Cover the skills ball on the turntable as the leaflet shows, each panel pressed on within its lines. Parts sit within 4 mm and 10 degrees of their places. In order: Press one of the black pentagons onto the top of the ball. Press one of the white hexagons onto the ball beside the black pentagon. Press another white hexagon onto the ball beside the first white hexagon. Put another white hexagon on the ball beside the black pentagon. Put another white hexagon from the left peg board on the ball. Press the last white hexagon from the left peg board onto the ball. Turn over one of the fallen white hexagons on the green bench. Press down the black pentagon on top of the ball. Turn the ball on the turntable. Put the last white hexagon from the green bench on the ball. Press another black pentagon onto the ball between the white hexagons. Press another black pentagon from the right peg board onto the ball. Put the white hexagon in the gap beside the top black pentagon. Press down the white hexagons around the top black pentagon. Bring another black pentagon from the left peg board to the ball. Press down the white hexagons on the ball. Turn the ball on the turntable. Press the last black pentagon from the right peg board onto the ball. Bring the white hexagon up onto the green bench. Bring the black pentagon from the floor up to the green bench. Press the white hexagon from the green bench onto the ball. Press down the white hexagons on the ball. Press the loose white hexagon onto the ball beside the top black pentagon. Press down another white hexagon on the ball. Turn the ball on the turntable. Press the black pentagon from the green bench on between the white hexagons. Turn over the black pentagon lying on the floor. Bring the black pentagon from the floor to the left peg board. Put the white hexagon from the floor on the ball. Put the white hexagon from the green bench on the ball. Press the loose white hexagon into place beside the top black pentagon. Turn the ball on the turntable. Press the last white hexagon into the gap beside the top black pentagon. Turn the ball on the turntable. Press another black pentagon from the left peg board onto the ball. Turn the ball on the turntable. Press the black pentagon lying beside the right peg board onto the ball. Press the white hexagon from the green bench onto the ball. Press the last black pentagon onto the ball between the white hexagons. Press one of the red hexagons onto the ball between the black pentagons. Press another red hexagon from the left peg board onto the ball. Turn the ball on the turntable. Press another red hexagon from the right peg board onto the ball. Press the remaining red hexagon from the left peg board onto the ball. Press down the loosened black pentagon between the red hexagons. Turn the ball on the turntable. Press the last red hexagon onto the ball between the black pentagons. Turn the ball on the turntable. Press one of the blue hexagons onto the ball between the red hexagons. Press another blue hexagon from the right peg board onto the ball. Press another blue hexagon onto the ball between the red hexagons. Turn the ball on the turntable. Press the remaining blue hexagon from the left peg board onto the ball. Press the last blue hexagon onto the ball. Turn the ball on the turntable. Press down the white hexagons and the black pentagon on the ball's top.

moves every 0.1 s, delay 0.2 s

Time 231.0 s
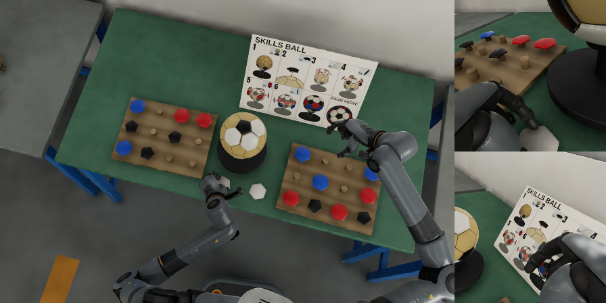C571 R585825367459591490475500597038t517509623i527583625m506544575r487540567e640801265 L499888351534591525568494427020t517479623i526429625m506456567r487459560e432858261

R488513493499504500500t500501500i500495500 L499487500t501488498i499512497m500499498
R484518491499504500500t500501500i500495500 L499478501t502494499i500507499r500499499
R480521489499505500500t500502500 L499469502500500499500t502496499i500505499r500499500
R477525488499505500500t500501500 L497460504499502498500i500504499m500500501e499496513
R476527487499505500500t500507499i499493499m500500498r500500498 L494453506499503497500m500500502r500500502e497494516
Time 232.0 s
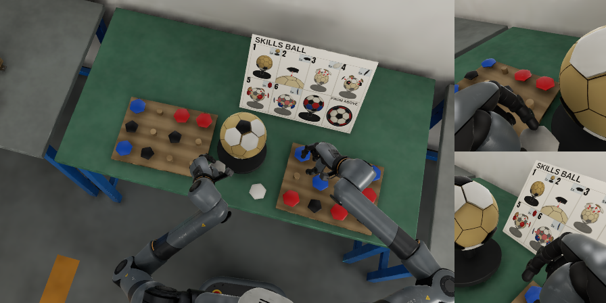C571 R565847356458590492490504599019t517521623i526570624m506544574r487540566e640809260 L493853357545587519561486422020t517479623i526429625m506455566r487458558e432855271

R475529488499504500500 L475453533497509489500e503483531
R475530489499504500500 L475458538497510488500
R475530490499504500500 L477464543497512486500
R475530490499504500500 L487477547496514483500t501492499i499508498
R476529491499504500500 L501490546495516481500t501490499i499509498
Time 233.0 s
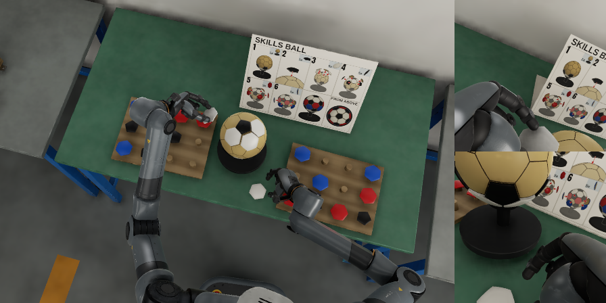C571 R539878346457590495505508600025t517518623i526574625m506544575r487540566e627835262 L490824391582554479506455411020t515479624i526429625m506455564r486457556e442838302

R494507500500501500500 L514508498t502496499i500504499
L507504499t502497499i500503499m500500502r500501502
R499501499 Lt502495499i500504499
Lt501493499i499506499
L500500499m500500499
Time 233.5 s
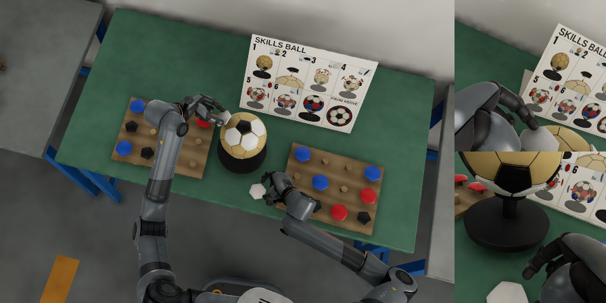C571 R536882345457590496507508599025t517518623i526574625m506544575r487540566e623839262 L498828390583551477503455411020t516479623i526429625m506455564r486457557e446840301

L501500499i500507499r500500499
R496502500 L507501500498501501500
R493504499501499499500 L513502500497503501500
R492504499 L514503500497503501500
R492504500501500500500 L512504499497502502500
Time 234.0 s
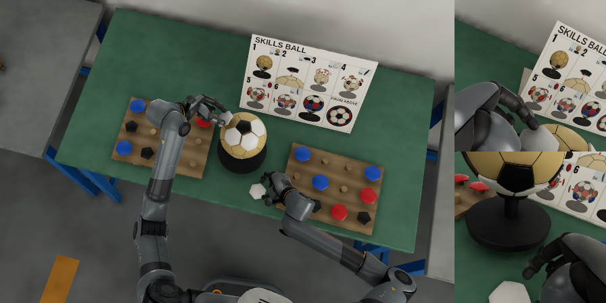C571 R535883345457590496507508599025t517518623i526574625m506544575r487540566e623840262 L500829390582552475503453412020t516479623i526429625m506455564r487458557e447840302

R493504500501500500500 L508503498
R494505499501500499500 L505503498
R496505499e498501502 L502503498
R499505500 L501502499
L501501499
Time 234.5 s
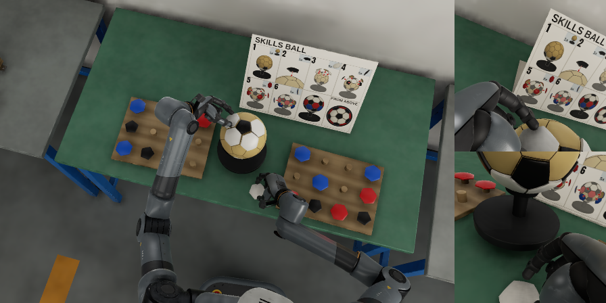C571 R531885344458591497506506600025t517518623i526574625m506544575r487540566e620842263 L505831389580552471501451413020t516479623i526429625m506455564r487458557e449839303

R500501500 L501501499
hold
Lr500499499
Lt501492499i499508498
Lt501490499i499510498
Lt501488498i499512497
R500501500 Lt502486497i499514496
Lm500500499
R500502499 Lt502488498i499513497
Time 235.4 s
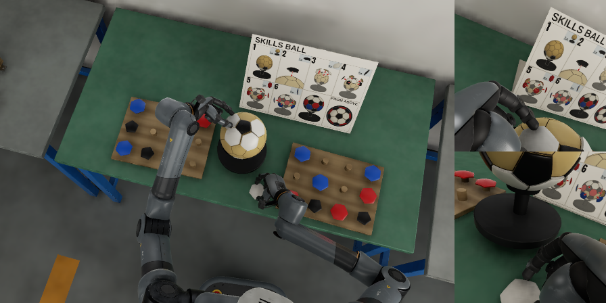C571 R531886345458591497506506600025t517518623i526574625m506544575r487540566e620842263 L505831389580552471501451413020t516479624i526429625m506455564r486457556e449840303

R500502499 Li499512497
R500502500 Lt501489498
R500502500 Li499511497
Lt501490498
R500501500 Li499510498
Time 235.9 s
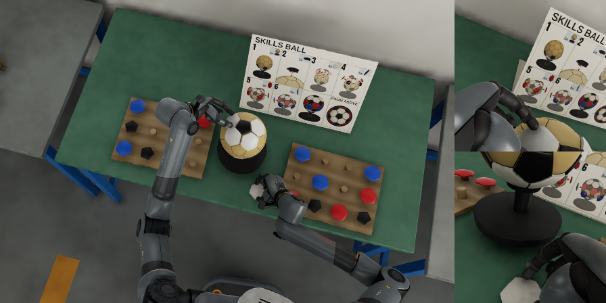C571 R531887345459591497506506600025t517518623i526574625m506544575r487540566e619842263 L505831389580552471501451413020t516479624i526429625m506455563r486457556e449840303

R500502500
R500502500
R501502500
R500500500 L500500500
hold
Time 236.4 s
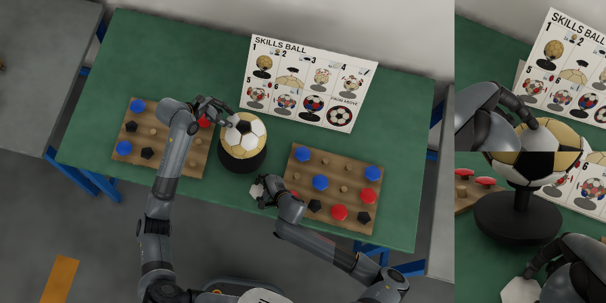C571 R531888345458591498506506600025t517518623i526574625m506544575r487540566e619843262 L505831389580552471501451413020t516478623i526429625m506455563r486457556e449840303

R500500500t500501501
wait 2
Ri500500499
R500501500 Lt501496499i500505499
R500502500t500500499 Lt501498499i500503499m500500502r500501502
R500503500t500504499i500497500 Lt501498500m500500503r500501503
Lt501496500i500504499m500500503r500501503
Lt501494499i500506499r500500501
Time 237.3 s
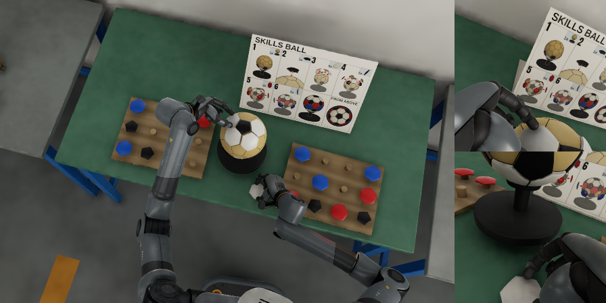C571 R531888345458591497506506600024t517518624i526574624m506544575r487540566e619843262 L505831389580552471501451413020t516479623i526429625m506455564r486457557e449840303

Rt500501500i500499500 Lt501493499i500507499m500500499r500500499
Rt500507499i499494499m500500499r500500499 Lm500500498r500499498
Rt501514498i499487498m500500497r500500497
Rt501520496i499482496
Rm500500497r500500497 Lt501494499i500506499r500500499
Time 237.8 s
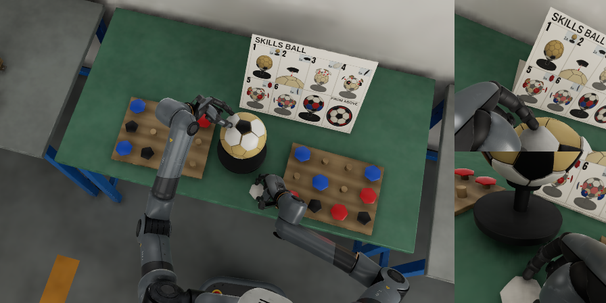C571 R531888345458591498506506600022t517519623i526572624m506544574r487540566e619843262 L505831389580552471501451413020t517479623i526429625m506455565r486457558e449840303

Rm500500497r500500497
Rm500500497 Lt501495499i500505499
Rm500500497r500500497 Lr500501501
Rm500500497r500500497 Lm500500501
hold
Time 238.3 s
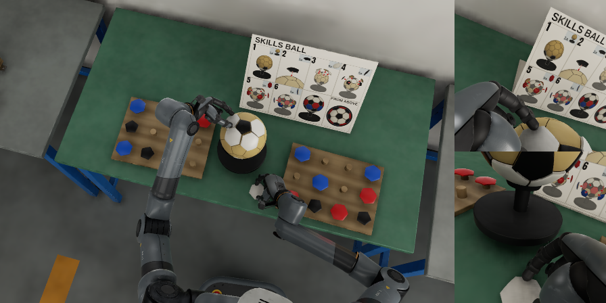C571 R531888345458591497506506600020t517522623i526572625m506544569r487540561e619843263 L505831389580552471501451413020t516479623i526429625m506455564r486457557e449840303

Rt501516496i499484496m500500497r500501498 Lr500500501
hold
hold
Rm500501498r500501499
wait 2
L501501500
hold
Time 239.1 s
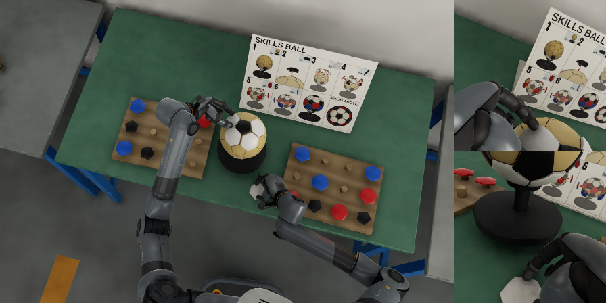C571 R531888345458591498506506600020t517522623i526572625m506545564r487542557e619843262 L505831389580552471501451413020t516479623i526429625m506455565r487458558e449840303

hold
L501502500t501494499i500506498
Lt501496500i500504499m500501502r500501502
L502502500500501502500t500499500i500501500m500500506r500501505
L502502500500502505500t500501500i500498500m500500506r500502507
L503500500501504510500m500500506r500500506
L504499501501506514500t500501500i500497500m500500505r500500504
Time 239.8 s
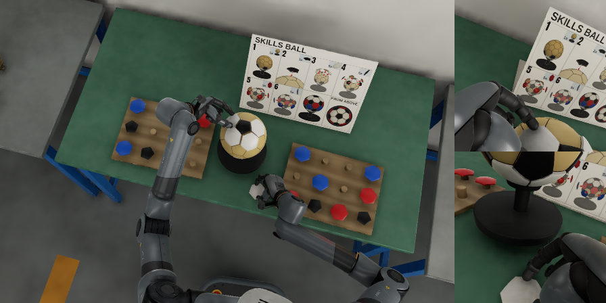C571 R531888345458591498506506600020t517522623i526572625m506545564r487542557e619843262 L505831389579554471501451413020t517480623i526429625m506456569r487459562e449839303

L504499501501506516500r500500502
L504499501502506517500i500497501m500500502
L504499501502506515500
L504499501501505512500
L503500500500503507500
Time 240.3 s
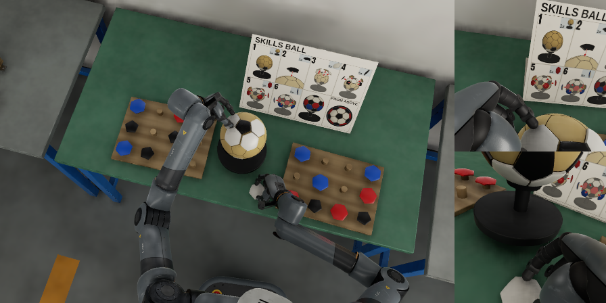C571 R531888345458591498506506600020t517522623i526572625m506545564r487542557e619843262 L506831389559573466504455411022t517480623i526427625m506456575r487460567e449831309

hold
Lt500501501
L501502500
Li500501500
hold
Lt501503500i500499500
L501501500
L500500500
L500499501t500503500
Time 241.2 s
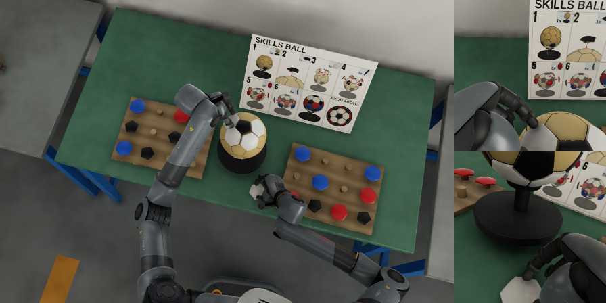C571 R531888345458591498506506600020t517522623i526572625m506545564r487542557e619843262 L506830389551578464505455411023t517481624i526426625m506456575r487460567e450828312

L500498501
L499497501
L497496502t500499500
L497495503501500501500
L497494503501499502500
L498491502502497504500
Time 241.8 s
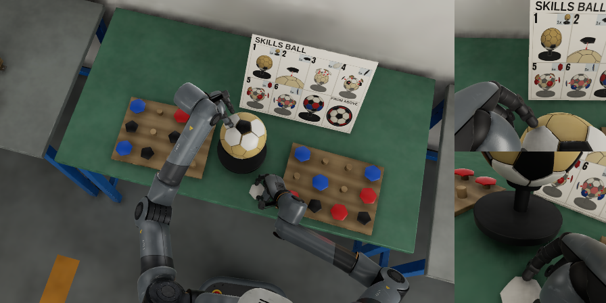C571 R531888345458591498506506600020t517522623i526572625m506545564r487542557e619843262 L506829389551578464505455411026t517483624i526425625m506456575r487460567e450827312

L499489500503495506500t499502500i500498500
L502488498503494509500t500508500i501492500
L506488496504492511500t500513500i501487500
L510488494505491513500t500517500i501484500
L513488491506491514500t500517500i502484500
